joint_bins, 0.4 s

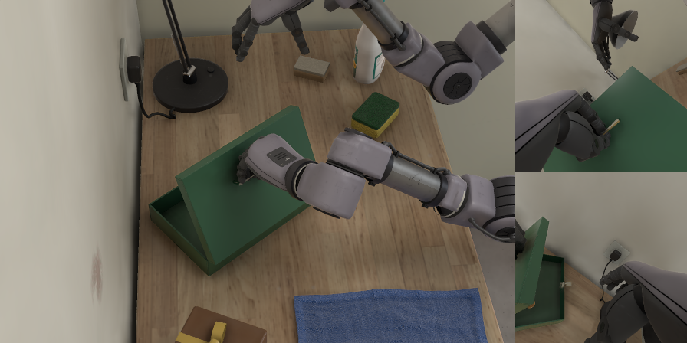R joints 45 -14 97 -14 -105 -2, 613 -191 259, 0 0 -100, 100 0 0, 96, tips 15 -12 123, 26 105 124, 5 106 125, -16 106 122, -40 102 103. L joints 34 -13 91 36 -77 -49, 651 22 169, 35 -36 -87, -45 75 -49, 0, tips 15 -43 123, 21 -50 125, 5 -48 124, -11 -49 121, -28 -47 109. Torso joints 437. Camera 719 1011 1262, -4 -67 -74, -100 7 0

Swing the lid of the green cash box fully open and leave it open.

128 128 128 128 128 128 255 128 128 128 128 128 128 128 128 128 128 128 128 128 128 128 97 159 148 209 173 102 0 128 128 128 128 128 128 128 128 128 128 128 128 128 128 128 128
